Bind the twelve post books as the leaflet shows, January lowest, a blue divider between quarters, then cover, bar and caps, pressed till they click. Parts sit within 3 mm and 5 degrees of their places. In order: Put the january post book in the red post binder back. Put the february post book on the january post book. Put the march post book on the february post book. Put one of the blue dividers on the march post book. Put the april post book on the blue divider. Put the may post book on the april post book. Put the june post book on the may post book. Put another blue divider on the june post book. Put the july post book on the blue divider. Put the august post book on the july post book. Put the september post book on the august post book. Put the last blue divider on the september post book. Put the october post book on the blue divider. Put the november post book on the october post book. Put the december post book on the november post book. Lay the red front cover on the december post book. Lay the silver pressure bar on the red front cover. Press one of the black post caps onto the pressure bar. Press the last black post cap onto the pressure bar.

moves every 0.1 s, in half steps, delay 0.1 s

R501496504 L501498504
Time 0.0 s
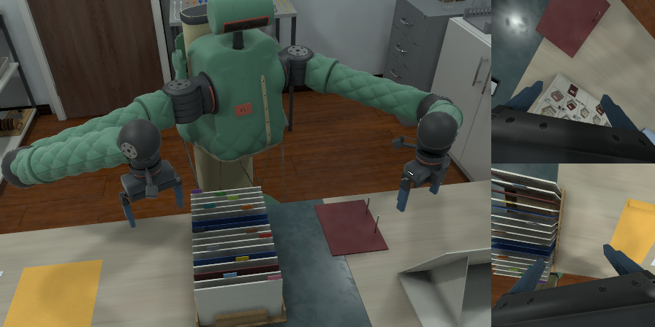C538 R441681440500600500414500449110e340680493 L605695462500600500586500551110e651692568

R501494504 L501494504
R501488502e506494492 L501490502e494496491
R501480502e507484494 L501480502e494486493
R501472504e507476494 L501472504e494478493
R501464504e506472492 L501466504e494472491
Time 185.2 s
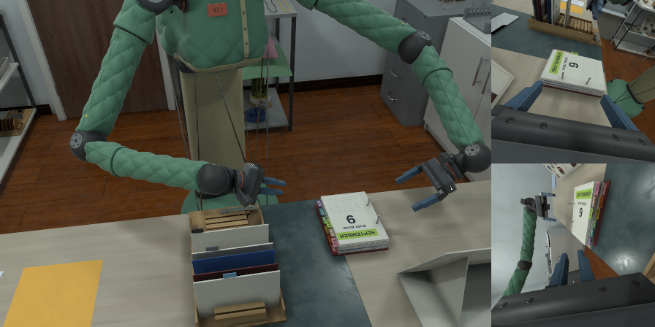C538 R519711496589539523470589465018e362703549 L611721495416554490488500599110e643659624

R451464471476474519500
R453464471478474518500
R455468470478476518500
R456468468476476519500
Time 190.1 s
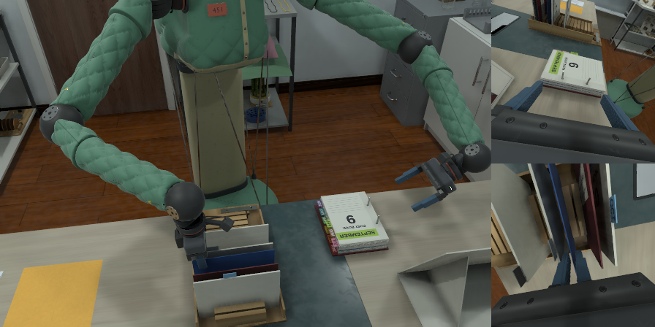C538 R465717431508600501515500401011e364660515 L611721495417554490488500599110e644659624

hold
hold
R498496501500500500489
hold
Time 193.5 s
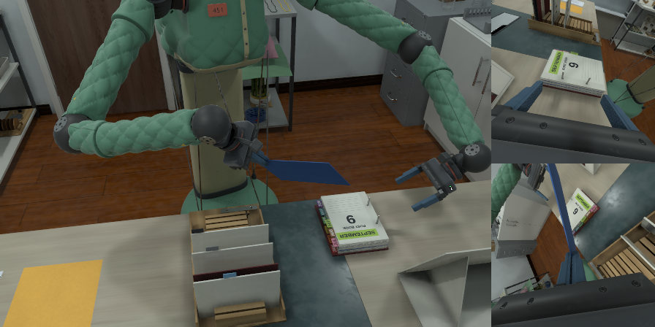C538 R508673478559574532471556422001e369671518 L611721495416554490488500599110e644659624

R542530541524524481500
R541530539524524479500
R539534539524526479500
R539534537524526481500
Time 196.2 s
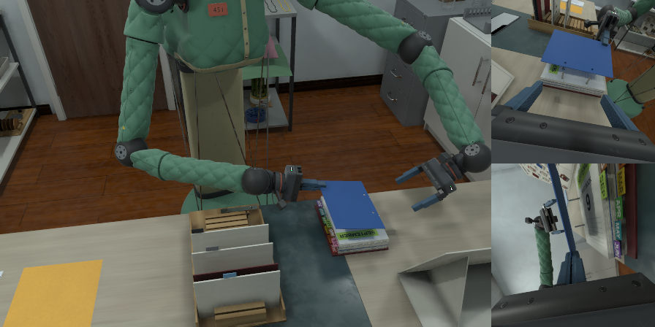C538 R554723511599515503485599498001e389726570 L611721495416554490488500599110e643659624

hold
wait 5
R506498500
R515500502
R521502503500500500500
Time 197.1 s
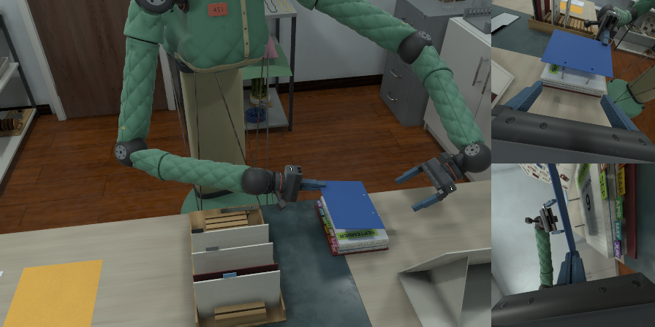C538 R555724511599515503485599498001e389726569 L611721495416554490488500599110e643659624

R521506503
R515510502
R505514503
R498514501
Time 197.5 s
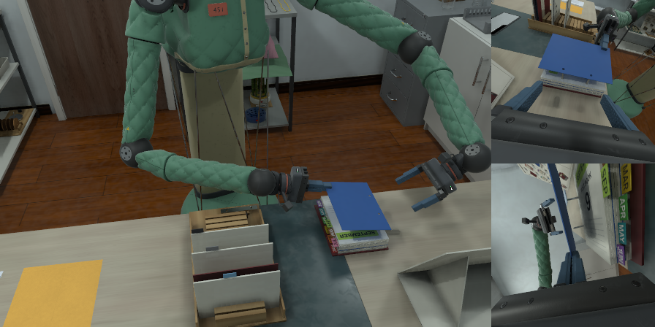C538 R559726511599515504485599498001e393726569 L611721495416554490488500599110e643659624

R496516501
R496522501
R498530501
R498524501
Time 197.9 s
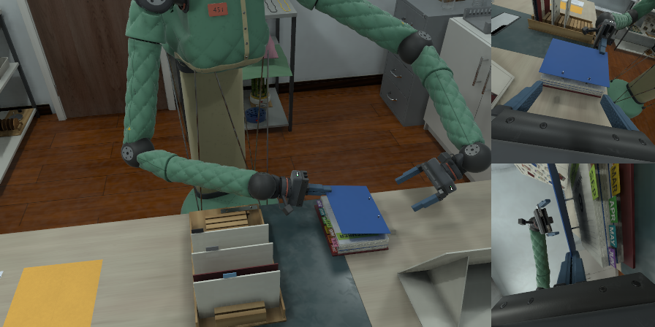C538 R559730512599515504485599498001e394728571 L611721495416554490488500599110e643659624

R499516502
hold
hold
hold
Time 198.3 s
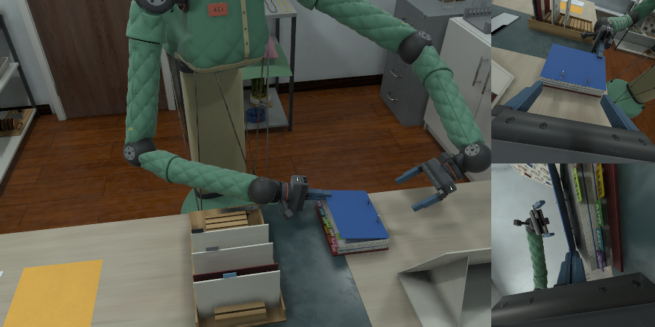C538 R559734512599515503485599498001e395729573 L611721495416554490488500599110e643659624

R498496501500500500515
hold
hold
hold
hold
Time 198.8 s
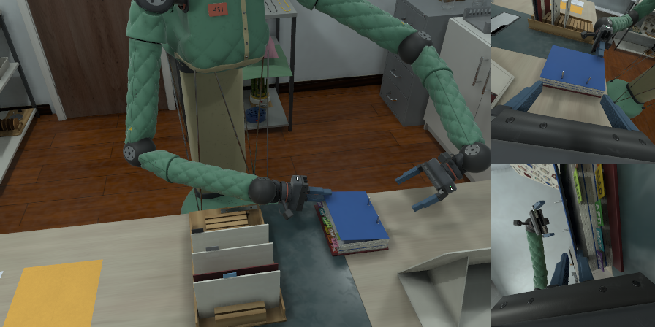C538 R559734511599515503485599498016e395728573 L611721495416554490488500599110e643659624

hold
R492498500
R480498501
R465496501
R450496499
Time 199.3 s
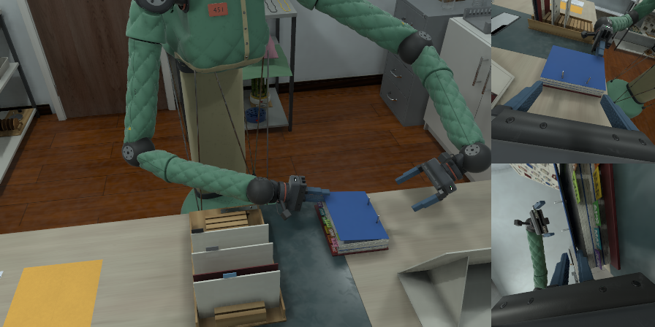C538 R557734512599515503485599498016e394728573 L611721495416554490488500599110e643659624

R445492496
R448486493
R450472482498498501500
R448454468495494503500
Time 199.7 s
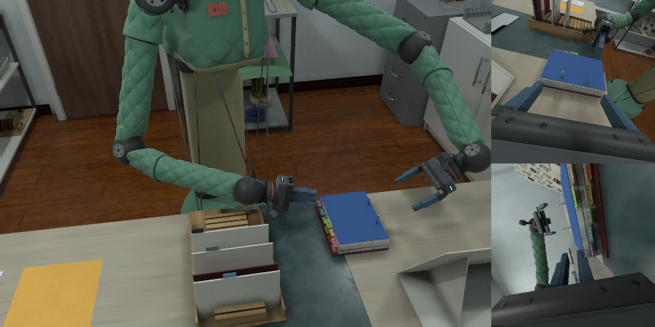C538 R547732510599515503485599498016e385727575 L611721496416554490488500599110e643659624

R440438454491490506500
R435428449486484510500
R433432449481480515500
R432432447477476516500
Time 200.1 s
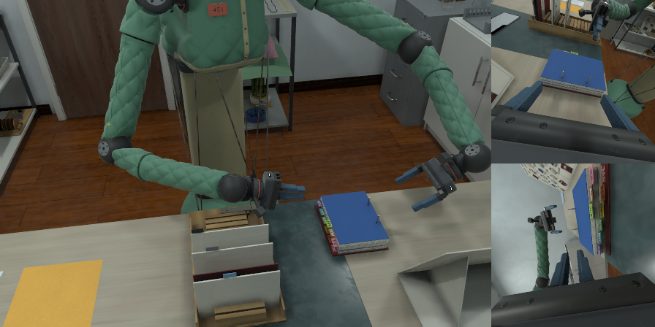C538 R535721501597522510480597489016e376720566 L611721495416554490488500599110e643659624

R440440454475476517500e474432416
R445444455476474519500e482432418
R447450456476474519500
R450456459476474519500
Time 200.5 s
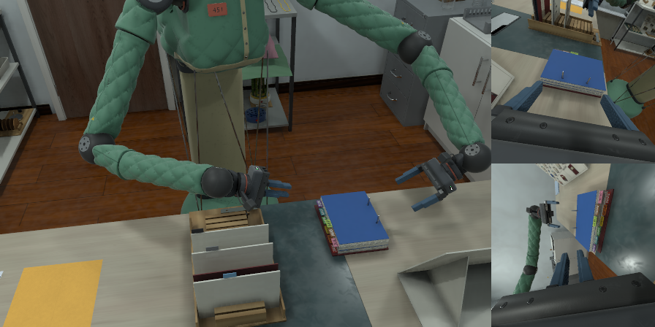C538 R523709491591536522471591469016e368706550 L611721495416554490488500599110e643659624

R450458459476474519500
R452458459476474519500
R454462458476474519500
R457464462476474519500
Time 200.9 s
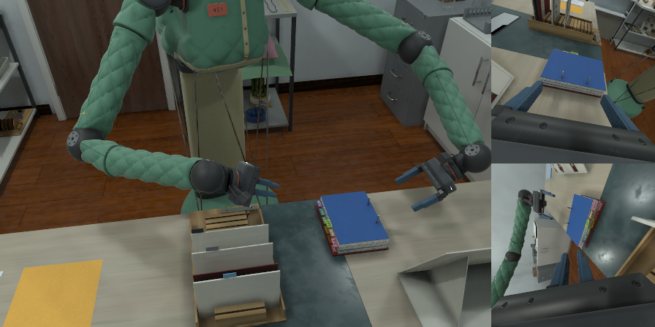C538 R513701482580552529468579449016e366694538 L611721495416554490488500599110e643659624

R455464462476474519500
R454466458474474519500
R456470458476474519500
R456468458476474519500
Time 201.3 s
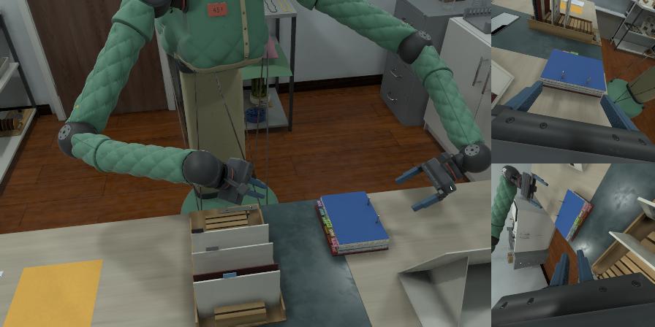C538 R504695474566567533469564430016e365683528 L611721495416554490488500599110e644659624

R455468456476476519500
R455470454474476519500
R454470452474474519500
R456472450476474521500
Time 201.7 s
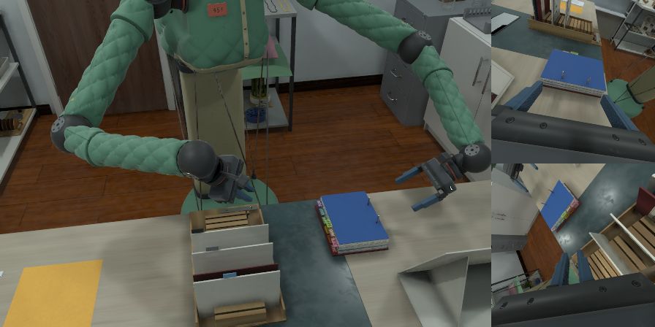C538 R495689464551581530476547415016e366672521 L611721495416554490488500599110e644659624

R455470446476476519500
R452472442476476519500
R449476441476474519500
R448476435474474519500e519450468
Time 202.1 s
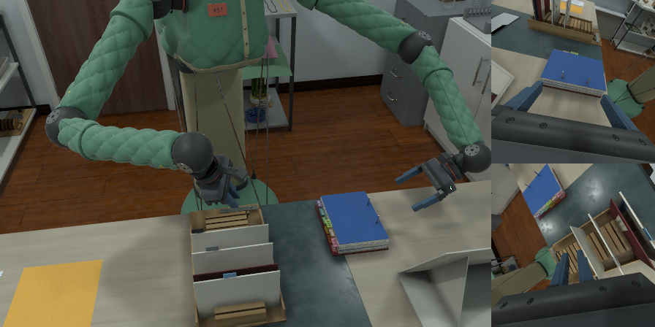C538 R486684452535591524487530405016e367662515 L611721495416554490488500599110e644659624

R448482427474476519500
R445486415474476519500
R446500413478476518500
R448514406479478516500
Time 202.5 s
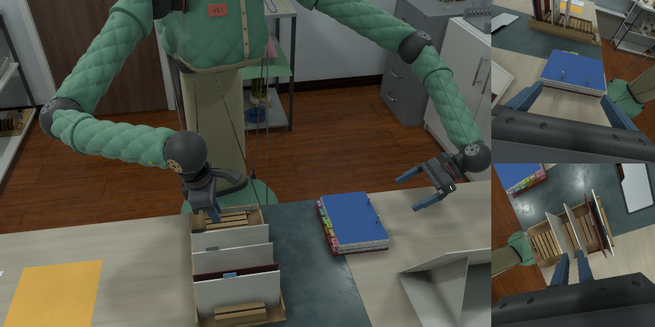C538 R475681436519597512502511401016e368653510 L611721495416554490488500599110e644659624

R456532412483482513500
R466544426486488510500
R478546446489494507500
R486540464
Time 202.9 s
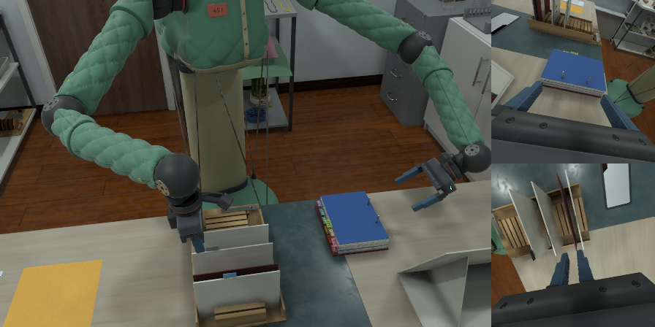C538 R467688419510599503513502401016e372649507 L611721495417554490488500599110e644659624

R493532481496498501500
R496520491
hold
hold
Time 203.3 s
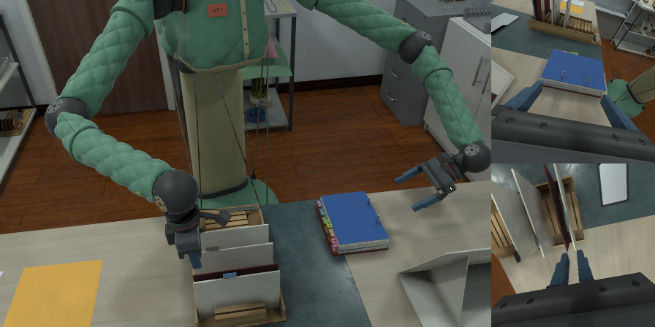C538 R466694414509600501514500401016e374650507 L610721495417554490488500599110e644659624

R501498502
hold
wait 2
R499508502500500500495
R501522502
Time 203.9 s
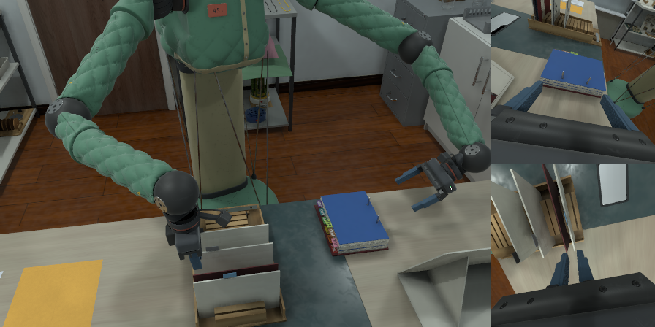C538 R466695414509600501514500401016e374651507 L611721495416554490488500599110e644659624

R503544503
R505558503e531520498
R505562503
R505554503
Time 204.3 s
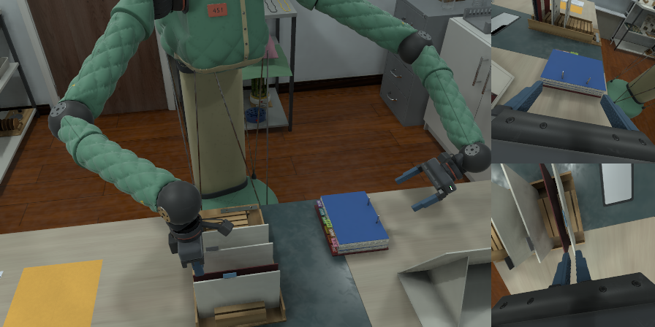C538 R466703415508600501514500401011e375654508 L611721495416554490488500599110e644659624

R503550503
R503546503
R503532503
R501516504
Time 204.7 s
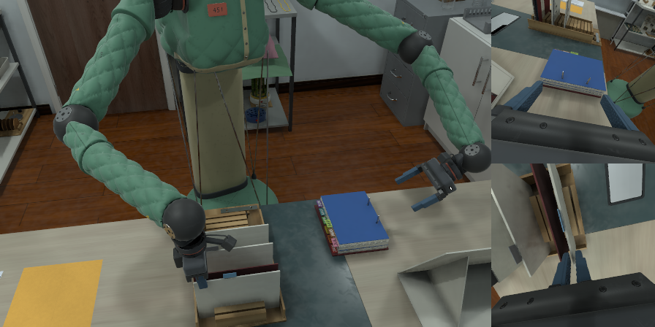C538 R467715415508600501514500401011e377658509 L611721495416554490488500599110e644659624

R499504502
hold
hold
R499496502500500500489
hold
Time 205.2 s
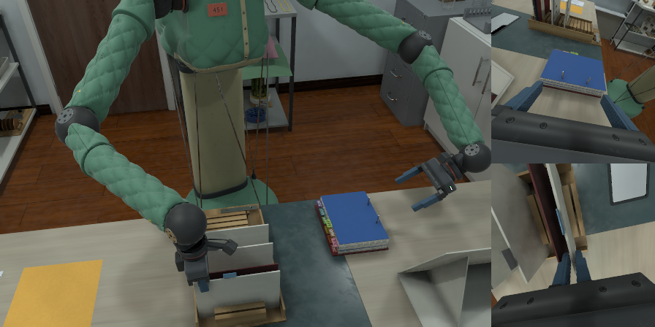C538 R468717415508600501514500401011e377659509 L611721495416554490488500599110e644659624

hold
hold
hold
R499486502
R499472502
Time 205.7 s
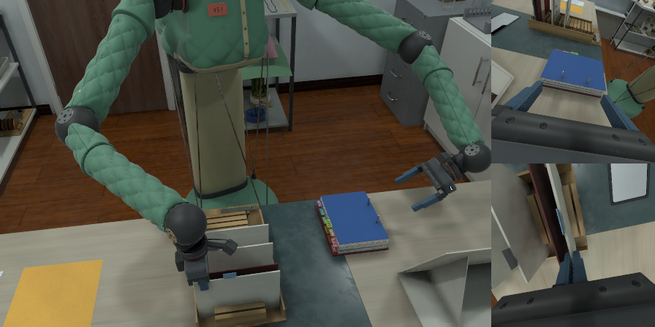C538 R468717415508600501514500401003e377659509 L611721495416554490488500599110e644659624

R499444502
R501420502
R501398502
R501388502e515458478
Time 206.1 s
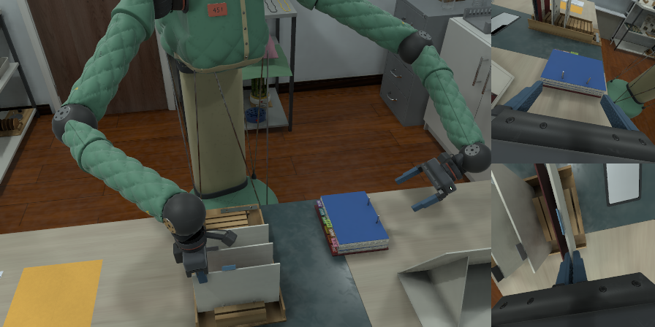C538 R468708415508600501514500401003e376655508 L610721495416554490488500599110e644659624

R501382502e515454478
R499384502e519456478
R502388508501502498500e522462480
R508394516503502497500
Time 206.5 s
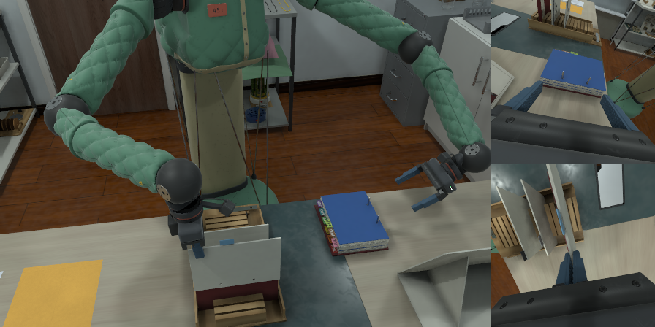C538 R468685415508600501514500401003e375646505 L611721495416554490488500599110e644659624

R521406534507506494500
R535424553509510494500
R548444574514514490500
R558462588519516487500
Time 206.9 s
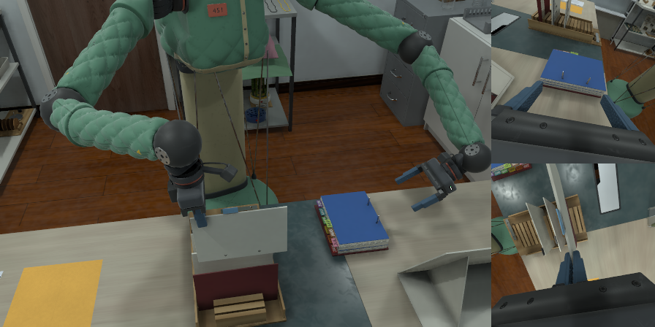C538 R472666421511599504510503401003e375641503 L611721495416554490488500599110e644659624

R565478597522522482500
R564494595524524481500e519540508
R560504588524524481500e517544510
R557510582526524481500e516548512
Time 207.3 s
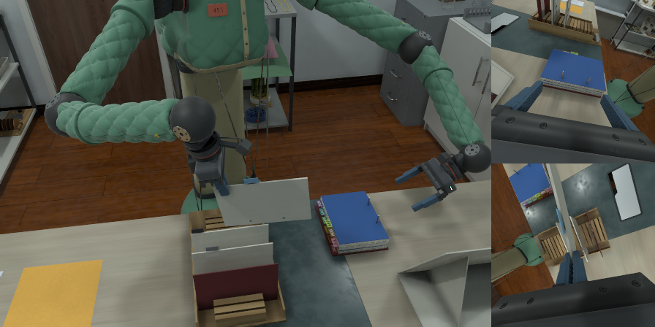C538 R484661439523596515497516401003e376647505 L611721495416554490488500599110e644659624

R553516577526526481500
R552518571525526479500
R548520566525526479500
R546524564525526479500
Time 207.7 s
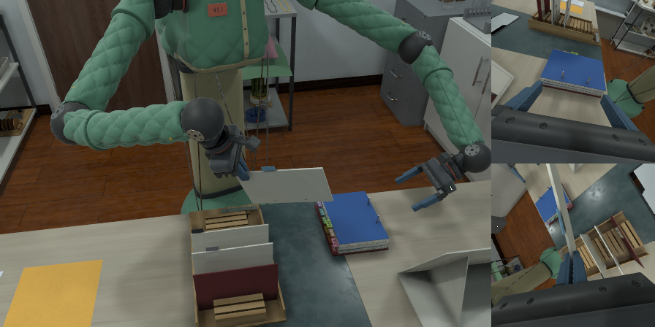C538 R496664455539589525483534408003e375656509 L611721495416554490488500599110e644659624

R545522563524526481500
R542524559524524481500
R541524555524524481500
R541528555524524479500
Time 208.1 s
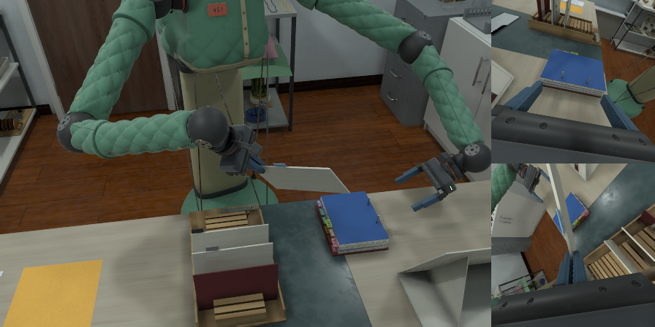C538 R506669467555577531473552419003e374668515 L611721495416554490488500599110e644659624

R541526553524524479500
R538528552524524481500
R540530551524526481500
R540534549524526479500
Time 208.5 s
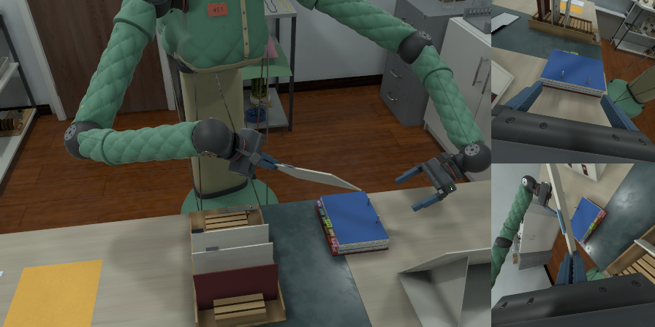C538 R515675478570563532468569435003e373681523 L611721495416554490488500599110e644659624

R540536549524524479500e506564548
R539538548524524479500
R541540547524524481500
R542544549524526481500
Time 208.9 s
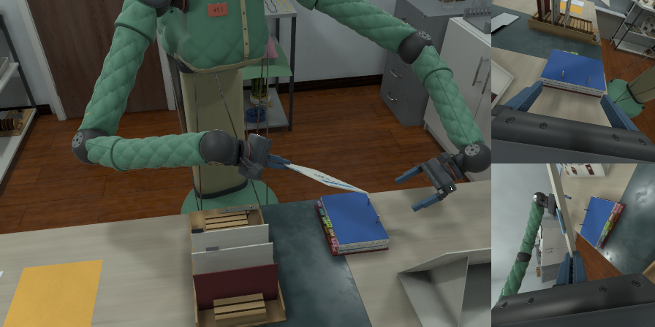C538 R523683488583548528468583454003e372693533 L611721496416554490488500599110e644659624

R544548548524526481500
R544552548524524479500
R548562549524524479500
R551570551522526482500
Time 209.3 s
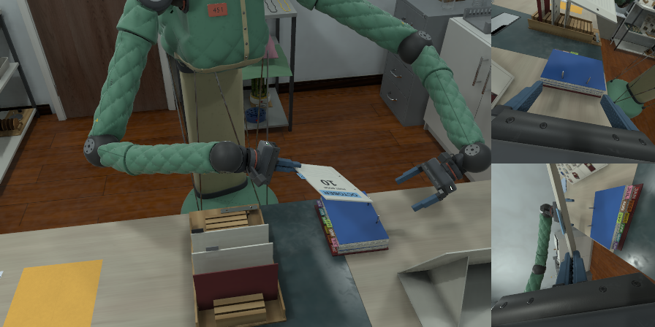C538 R533693497593532519473593474003e375707547 L611721496416554490488500599110e644659624

R554574548521522484500
R555578543517518485500
R551574536513514488500
R547568529509512494500
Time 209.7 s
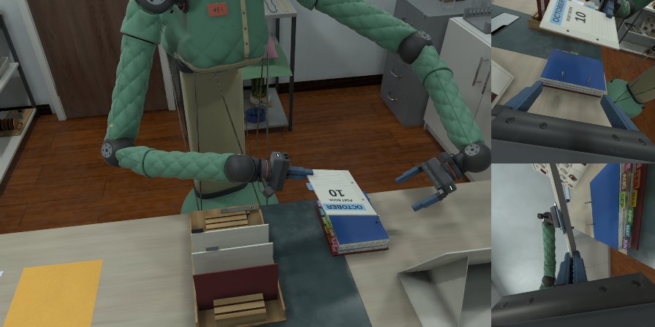C538 R544709507598519508482598493003e382721564 L611721496416554490488500599110e643659624

R538554519505506497500
R530542513501502498500
R518522506
R509512504
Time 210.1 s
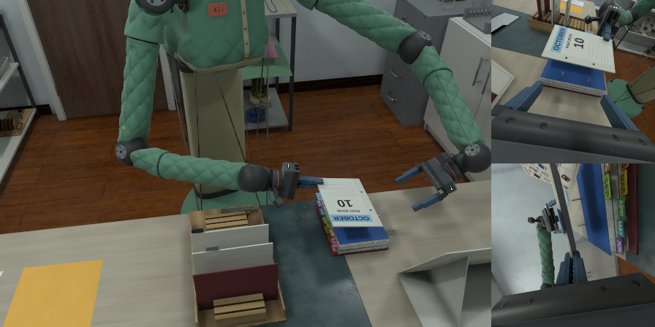C538 R553721511599515504485599498003e389727572 L611721495416554490488500599110e643659624

R502502501
hold
hold
hold
hold
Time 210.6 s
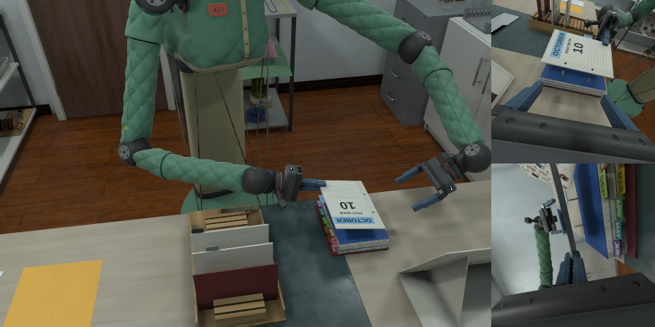C538 R555723511599515504485599498003e391728573 L611721495416554490488500599110e643659624

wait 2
R506496500
R515498502
R521502503499500498500
R521508503
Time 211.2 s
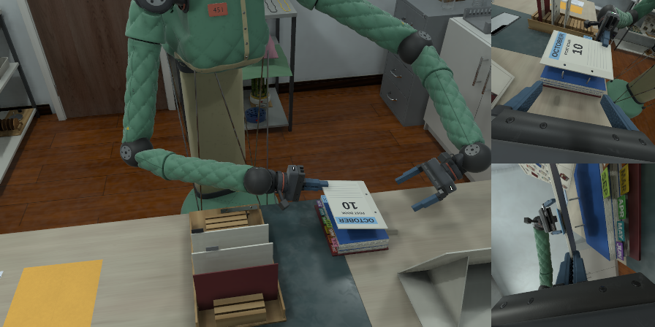C538 R557724511599515504485599498003e393728572 L611721495416554490488500599110e643659624

R513510503
R502512501
R497512503
R497514503
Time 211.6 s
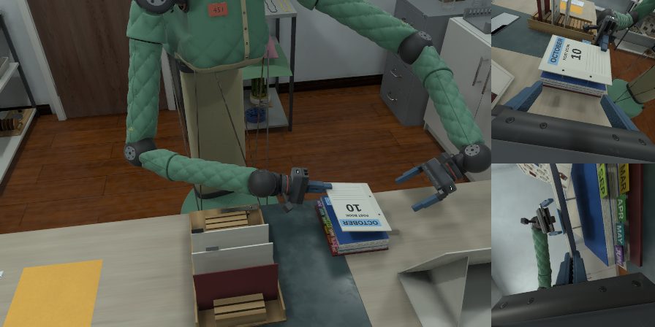C538 R559727511599515504485599498003e396729573 L611721495416554490488500599110e643659624

R499520502
R498526501
R498522501
R498514501
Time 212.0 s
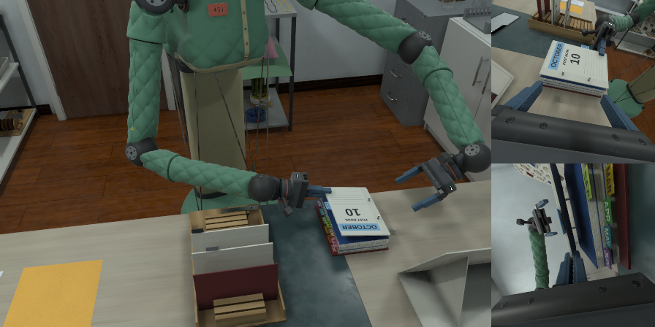C538 R559732512599515504485599498003e396730575 L611721495416554490488500599110e643659624

hold
hold
hold
R498498501500500500515
hold
